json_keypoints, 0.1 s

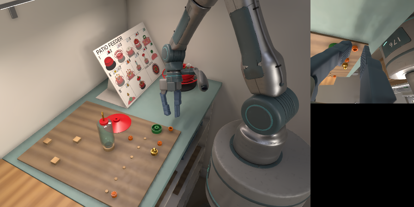R 357 -47 65, -27 41 -87, -96 -16 22, 24. Base. Camera 64 645 694, 39 -69 -61, -88 -48 -1
{"arm": {"points": [389.5, -96.2, 168.9, 378.6, -43.1, 59.6, 335.9, -50.1, 69.5]}, "base": [0.0, 0.0, 0.000]}

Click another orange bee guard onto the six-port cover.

{"arm": {"points": [384.2, -88.2, 175.2, 380.3, -48.3, 60.3, 340.8, -45.1, 70.0]}, "base": [0.1, 0.0, 0.000]}
